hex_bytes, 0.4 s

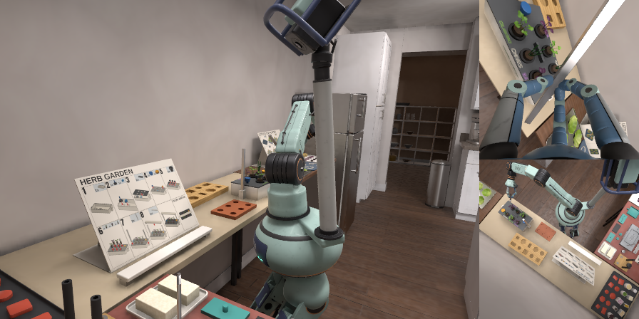R 253 273 1711, -79 59 19, -8 -41 91, 6, tips 0 -19 146, 4 5 145, -6 5 145. Base. Camera 517, 1 19 98, 100 -3 0

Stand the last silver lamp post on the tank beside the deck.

767B1F86851DA6AB22D09800800800800800800800800800800800800
